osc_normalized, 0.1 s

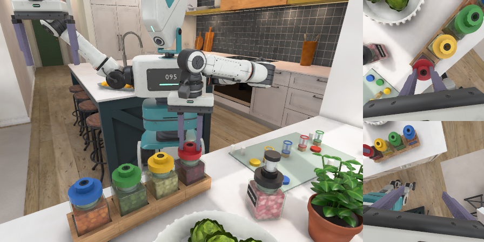R 343 -376 408, 0 0 -100, 0 -100 0, 128. L 481 38 162, 0 0 -100, -20 -98 0, 40. Base. Camera 1075 -47 500, -92 9 -39, 10 100 0

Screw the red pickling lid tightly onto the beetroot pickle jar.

[0.000, 0.000, 0.000, 0.000, 0.000, 0.000, -1.00, 0.002, 0.004, -0.002, 0.000, 0.000, -0.283, 0.46, 0.000, 0.000, 0.000]
